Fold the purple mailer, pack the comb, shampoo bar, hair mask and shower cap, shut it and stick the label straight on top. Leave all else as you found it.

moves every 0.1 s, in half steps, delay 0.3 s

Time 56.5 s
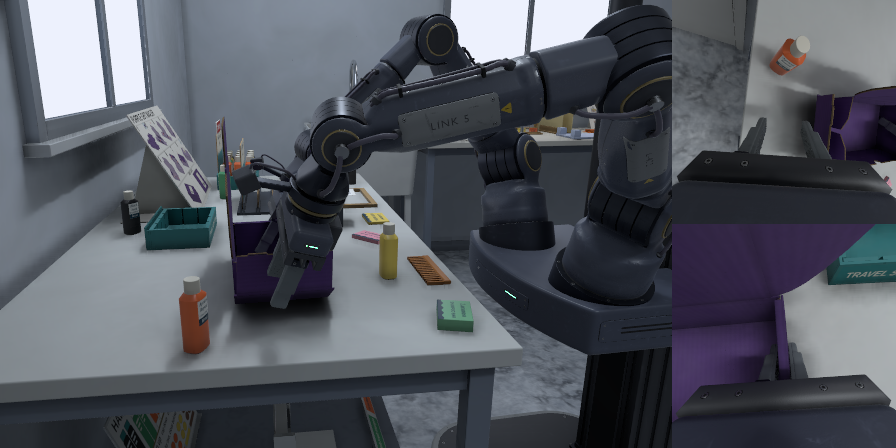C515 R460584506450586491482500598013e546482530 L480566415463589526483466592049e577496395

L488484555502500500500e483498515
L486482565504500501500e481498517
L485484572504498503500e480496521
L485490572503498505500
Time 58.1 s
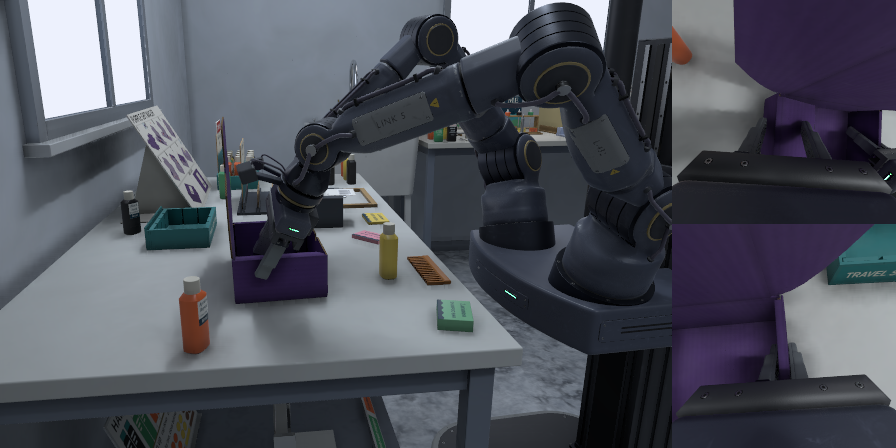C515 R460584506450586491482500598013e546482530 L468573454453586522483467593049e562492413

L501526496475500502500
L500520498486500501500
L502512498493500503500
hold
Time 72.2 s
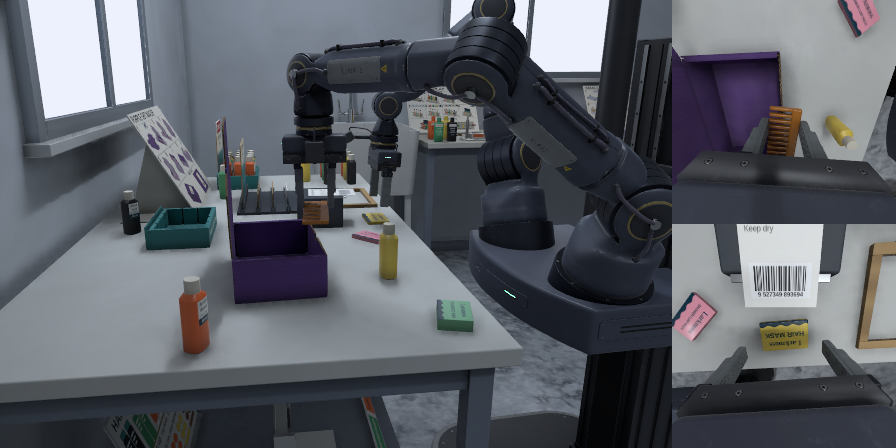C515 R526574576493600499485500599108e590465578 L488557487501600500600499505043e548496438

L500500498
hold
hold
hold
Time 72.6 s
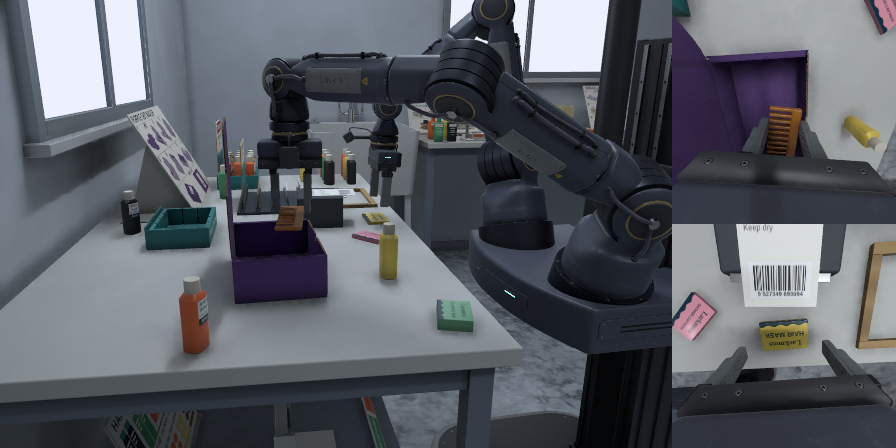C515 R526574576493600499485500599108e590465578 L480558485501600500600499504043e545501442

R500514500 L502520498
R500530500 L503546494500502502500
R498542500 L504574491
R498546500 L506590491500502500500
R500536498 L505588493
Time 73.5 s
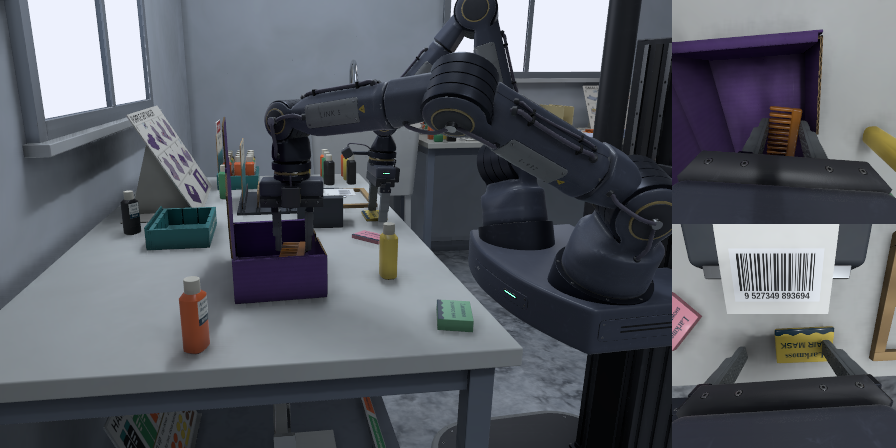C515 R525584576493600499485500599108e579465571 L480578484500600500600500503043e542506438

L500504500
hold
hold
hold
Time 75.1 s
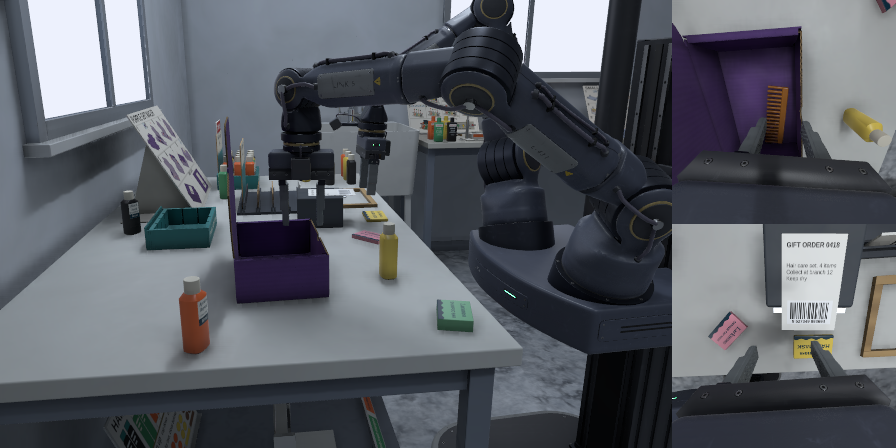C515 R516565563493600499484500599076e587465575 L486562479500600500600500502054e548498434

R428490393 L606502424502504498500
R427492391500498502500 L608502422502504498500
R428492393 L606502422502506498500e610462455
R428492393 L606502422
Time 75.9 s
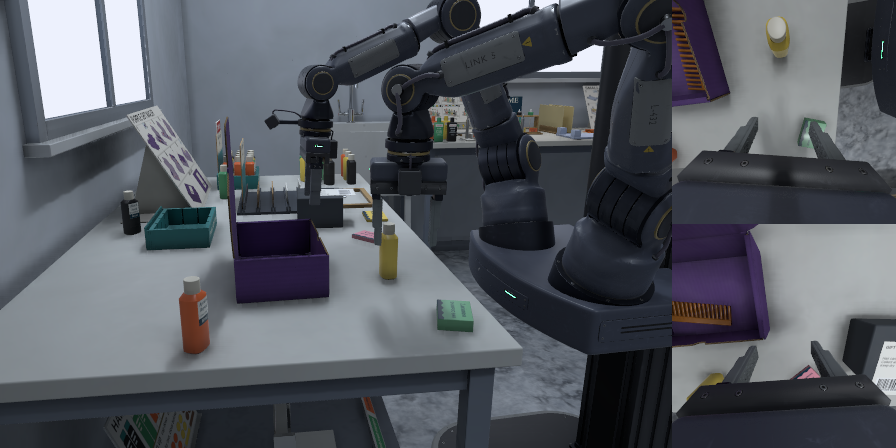C515 R485560517494600499482499598076e559470542 L529562447500600503600501495073e590477408

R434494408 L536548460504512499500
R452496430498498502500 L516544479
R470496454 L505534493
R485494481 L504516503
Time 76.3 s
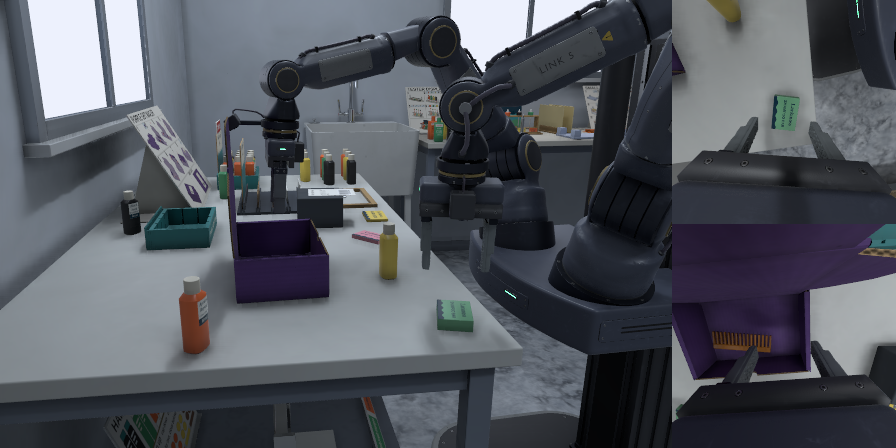C515 R471558497493600499482499598076e546483526 L543566434500600506599501487073e609471411

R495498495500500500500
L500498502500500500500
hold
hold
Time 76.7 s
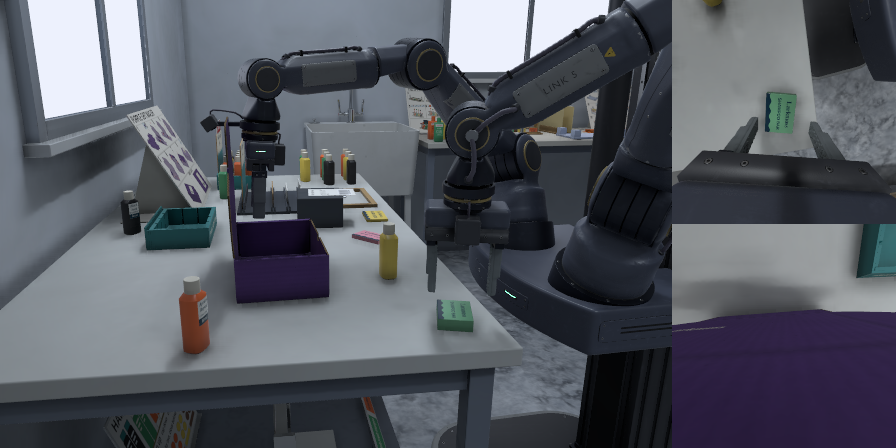C515 R464558486493600499481500598076e539493519 L545574431501600507599500484073e608473409

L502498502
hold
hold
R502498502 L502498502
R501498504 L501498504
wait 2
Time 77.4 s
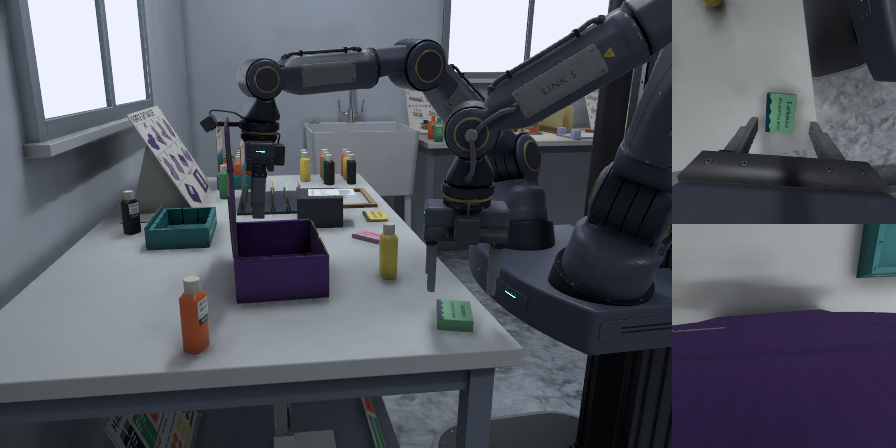C515 R463558486493600499481500598076e539493519 L545574431501600507599500484073e607473408

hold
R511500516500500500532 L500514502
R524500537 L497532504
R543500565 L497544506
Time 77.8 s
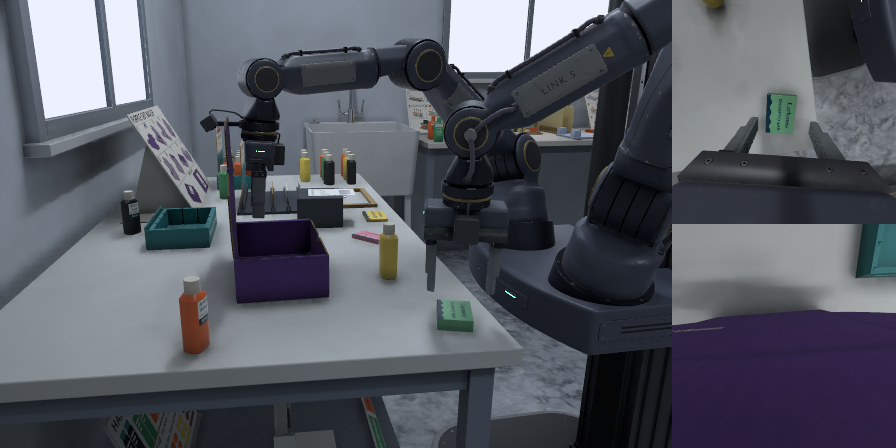C515 R463558486493600499481500598076e539493519 L545574431501600507599500484073e607473408

R557502586 L497546506
R565504600500502500500e558434558 L499536506
R568504606500502500500 L501524504500502500468
R571504609 L502512502
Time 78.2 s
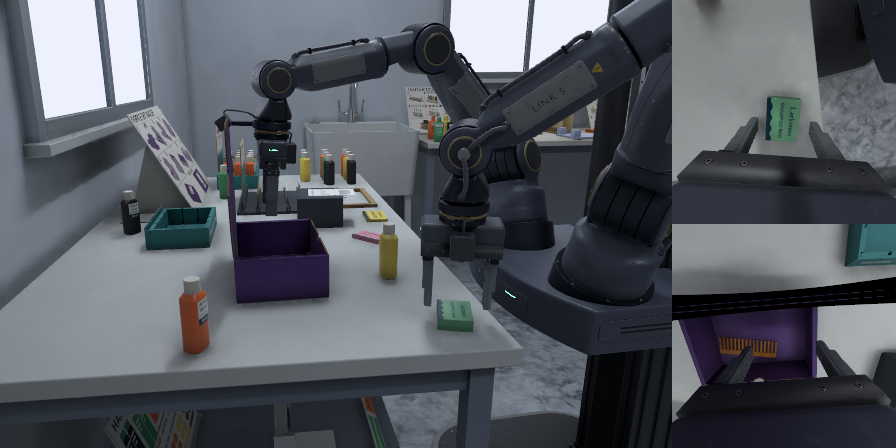C515 R468559494493600499481500598090e543486524 L544580432501600507599500484073e603476405

R571506609
R571506609
R571506609500502498500
R570504607
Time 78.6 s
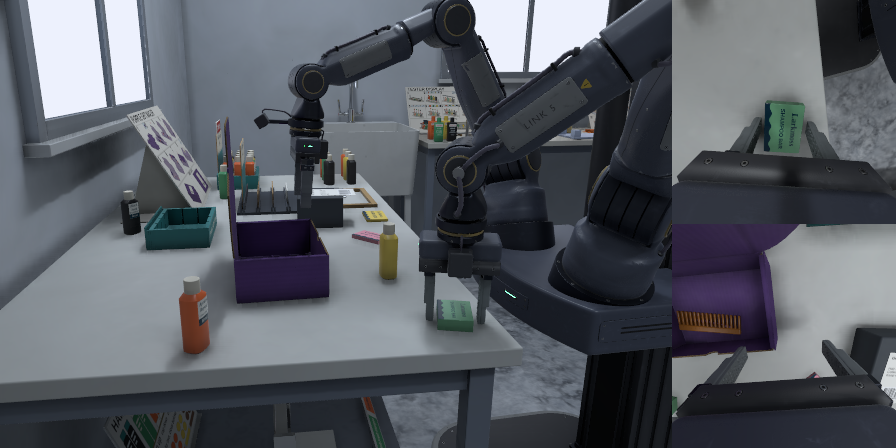C515 R484560518493600498482500598108e556473538 L544586432502600507599500483056e598478403

R571504609 L502496500
R571506609502502500500 L502482500
R572506607 L500466500500498502500
R570504607 L496444499500496502500
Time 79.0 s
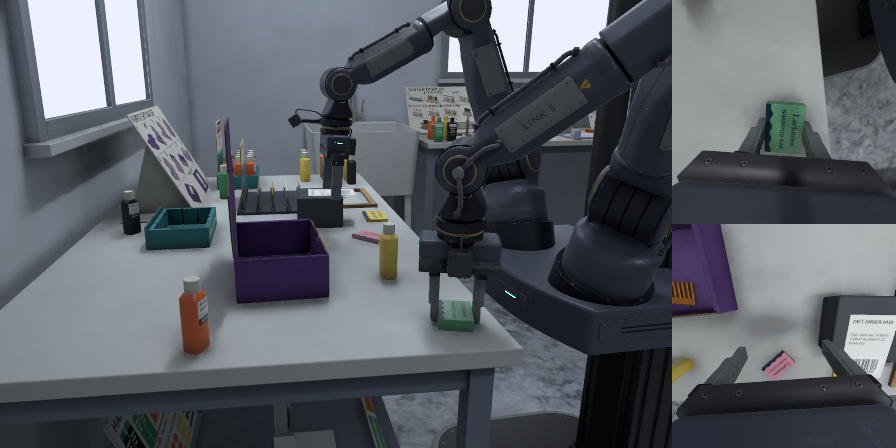C515 R498561541493600498483500599108e568466554 L544586432502600507599500483049e598479403

R570506607 L489426504500492500500
R567510602500502498500 L467426514500476500500
R560516593 L438442527500456500500
R544530569 L411464539500436498500e429524487
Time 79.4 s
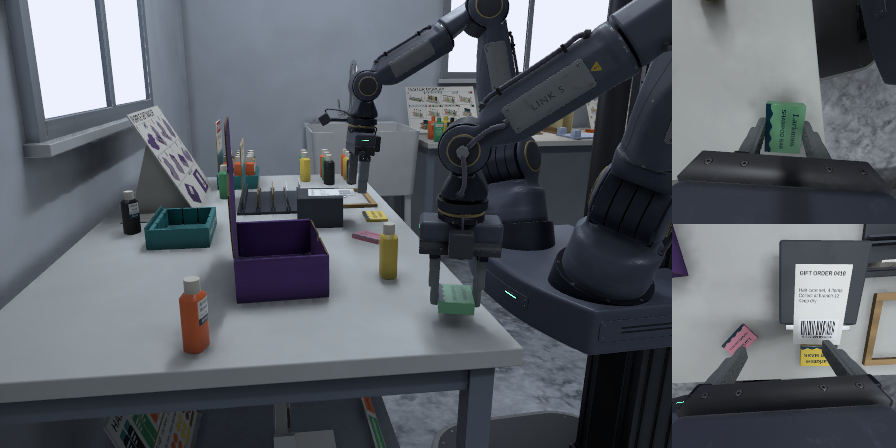C515 R513563564493600499484500599108e583464571 L543577432500600507599501486049e603475406

R528542544 L392476545500422500500
R514542523 L381482549500414500500
R506534509 L378482553500412502500
R502518500 L380482553500412502500
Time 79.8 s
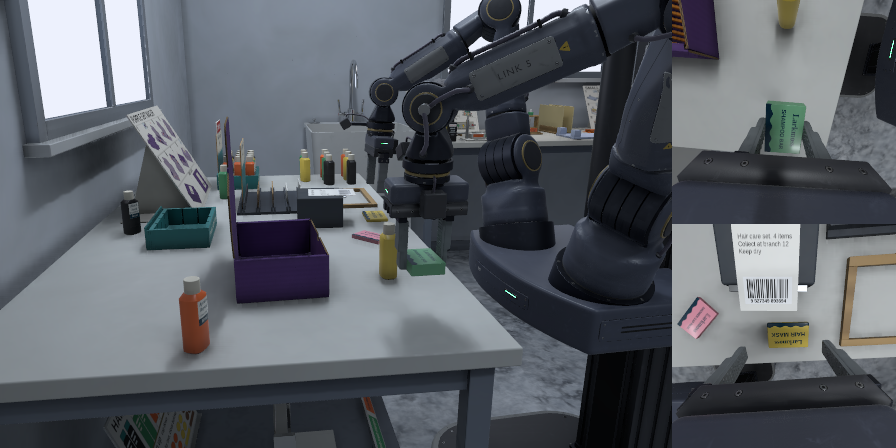C515 R524568581493600499485500599108e594466580 L528566439499600507598500522049e598476407

R502504500 L383482549500412502500
L383482549500412502500
L381482549500414502500
L388484546500418502500
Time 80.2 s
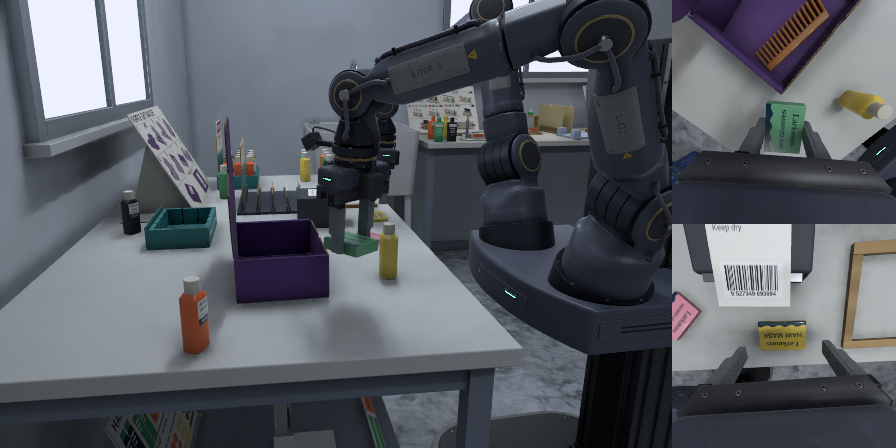C515 R525574583494600499484500599108e589465577 L505563448496600505570500571049e575482413

L397486542500424502500
L421488532500440502500
L449492521500460502500
L476494508500480502500
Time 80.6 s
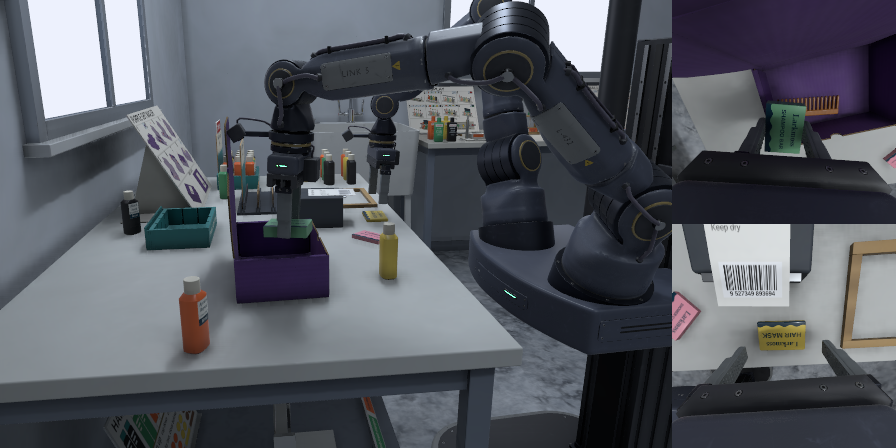C515 R525574583493600499485500599108e589465577 L477559460494600500508500600049e555490429

hold
hold
hold
hold
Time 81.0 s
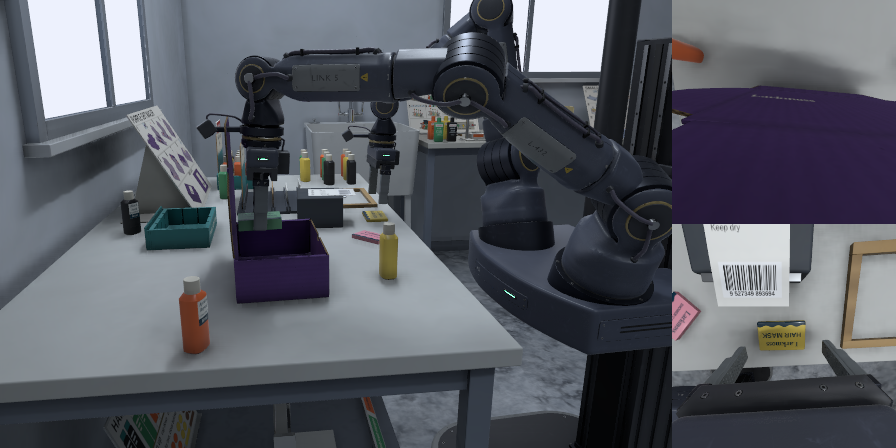C515 R525574583493600499485500599108e590465578 L467558464494600498482501598049e546499441

hold
R503498496 L503498496
R503498494
L503498496
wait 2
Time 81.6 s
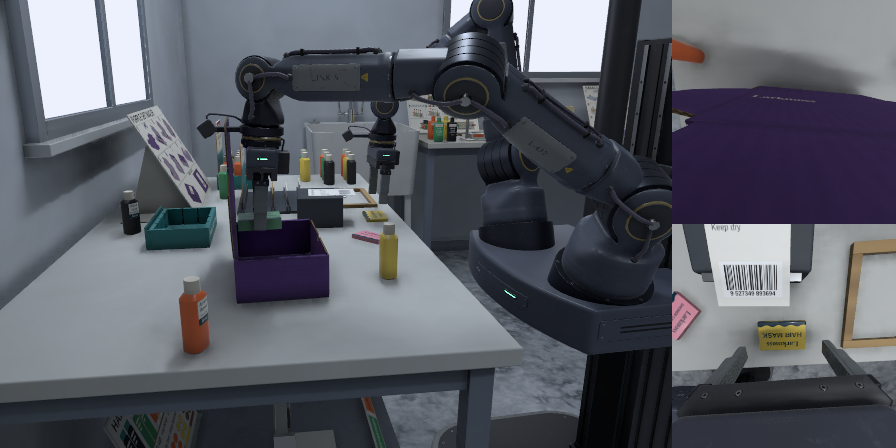C515 R525574583494600499485500599108e590465578 L467558464494600498483500598049e546499441

R502516498500504500500 L502520498
R501532496500508500500 L502546498e495514485
R501544494500508500500 L501576496
R499546494500506502500 L501592494
R500538498 L503590496
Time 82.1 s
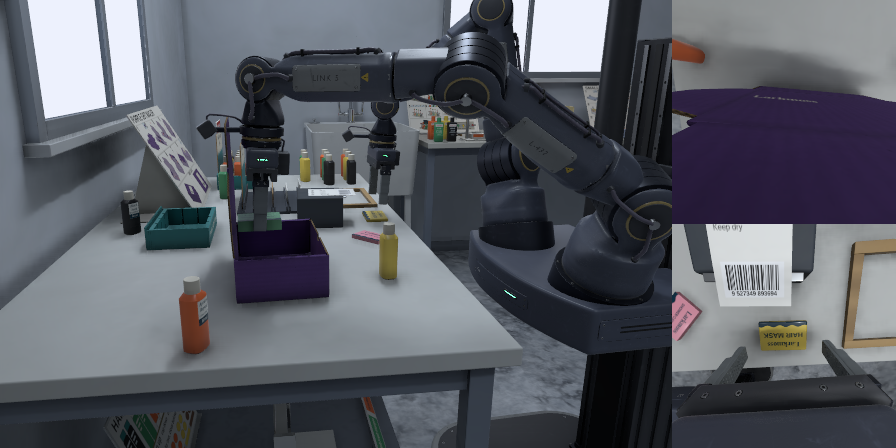C515 R525575582493600499486500599108e588465577 L468559464493600498483500598049e546499440

R502524500500500500468e467504482 L503572496
R502510500e482502487 L502548498
Re493500495 L502528498502500502510
L502512498500500502507
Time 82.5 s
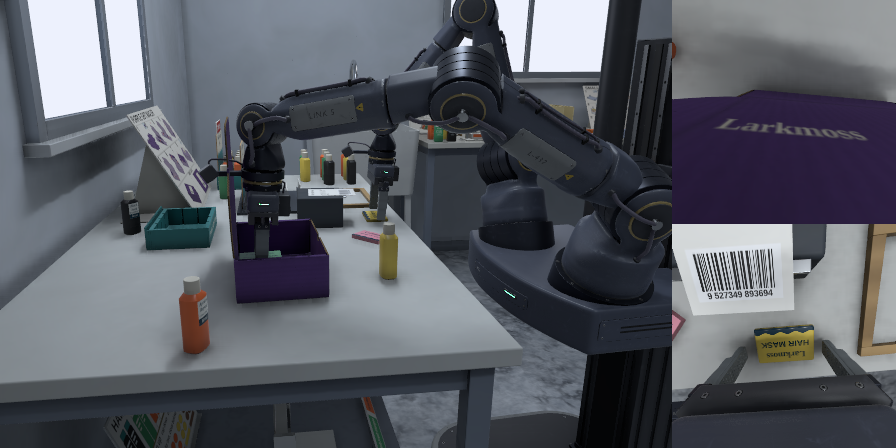C515 R525585581493600499490500600108e578465572 L467578463494600498483501598049e544504437

hold
L502512498500500500500
hold
hold
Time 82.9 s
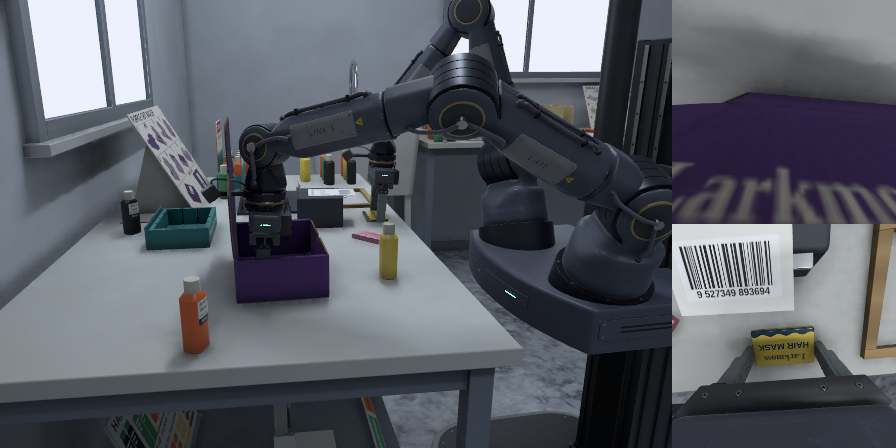C515 R525586582493600499490500599084e576466570 L468583463493600499483500598049e543506437

R502496498 L502494500
R502482498 L502482500
R502464498 L502466500
R501442494 L502442498
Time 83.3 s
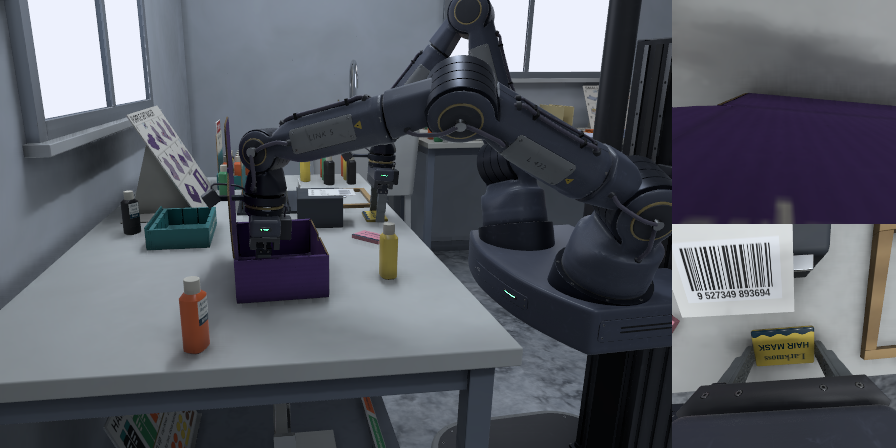C515 R525586582493600499490500599084e576466570 L468585463493600499483500598056e542506436

R496424487 L502422498
R484424466500498500500 L503412496501502504500
R470436444500496500500 L501414492506504511460
R451452416502496500500 L498428477515510529460
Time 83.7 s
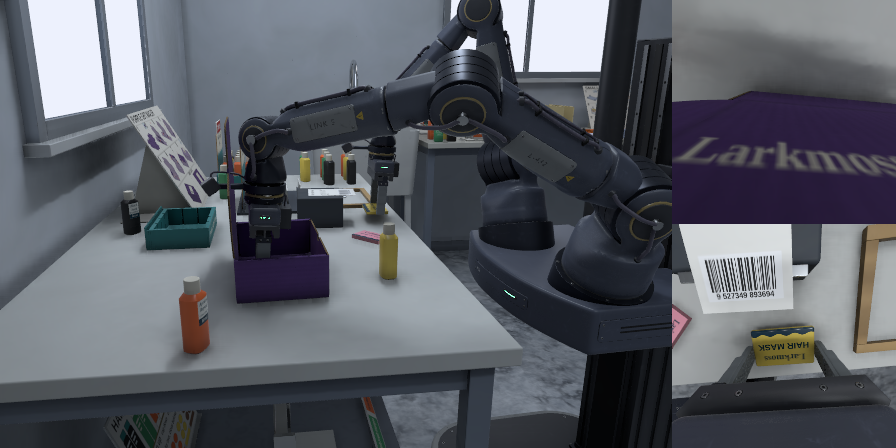C515 R525579581493600499490500599084e584465574 L468579463493600499482500598056e544503437

R438464397500496500500 L499442463522516547460e581440403
R433478388500496500500 L503454454531522563500
R431486388 L505460450535526572460
R433490390500498502500 L508460449533524575467
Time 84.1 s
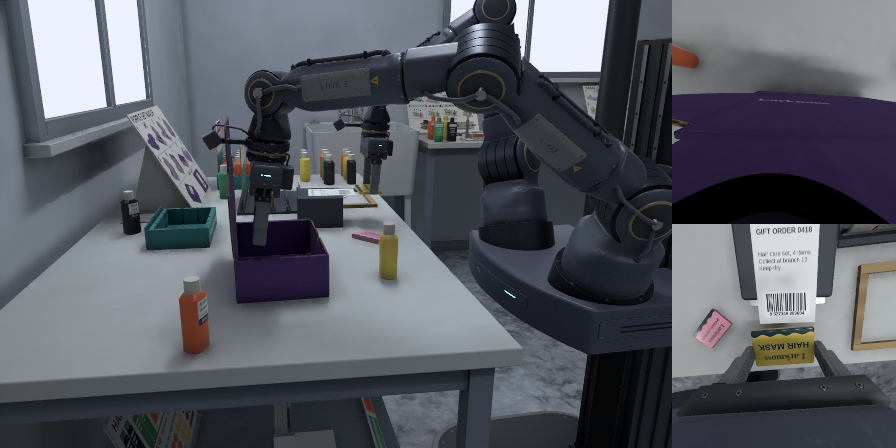C515 R518566570493600499488500599084e588465576 L467561461483598504486493599056e551494432

R434490396498498502500 L507460450529520575500e589520392
R432492396498498502500 L500458443517510574500e572538406
R428492393e439524413 L493458429502498576500
R427492391500498502500 L489458429488486575500
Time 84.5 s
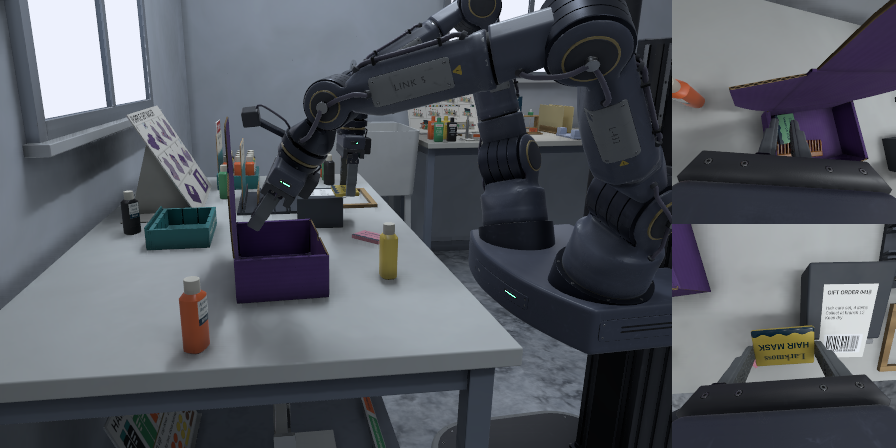C515 R504562547494600500486499599084e574464560 L468553451442575531512471595016e573487407

R427492389 L487460426480474574500
R428494393498498500500 L490466443481476558500e494504501
R428492395 L495476460486482540500e489512496
R430492395500498502500 L498488479494490521500e491510496
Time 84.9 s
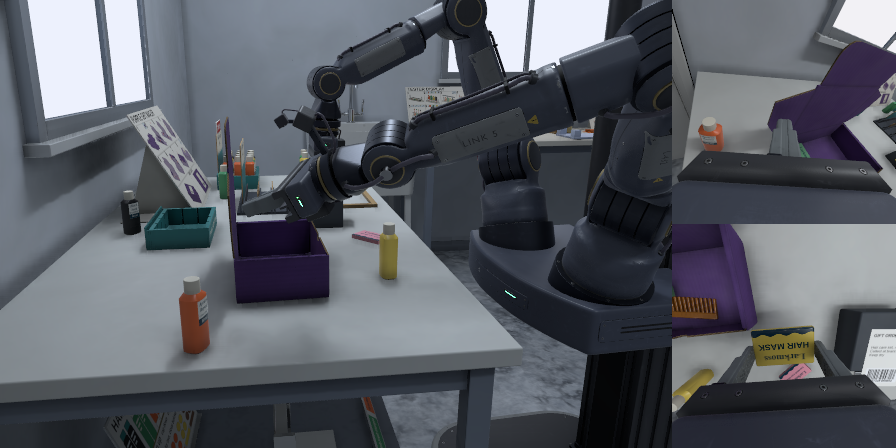C515 R489560524493600500485499599084e561469542 L467544437412534533527480594000e586494391

R435492400 L501494494e494506499
R449494421 L502498500500498502500e496502499
R465494447498498502500 Le496502499
R480496474 L501498504
